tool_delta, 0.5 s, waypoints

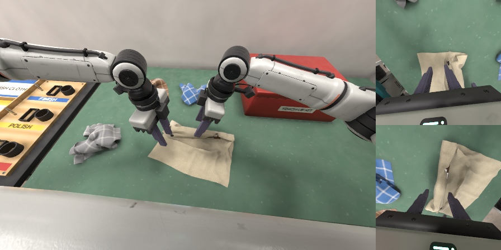R 41 411 289, -24 97 3, -12 0 -99, 63. L -80 409 240, 15 99 -4, 30 0 95, 38. Base. Head 6 54. Camera 1269, 0 81 58, 100 0 0

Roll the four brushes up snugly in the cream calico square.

R471500508 L533464506503506512493 B500500500
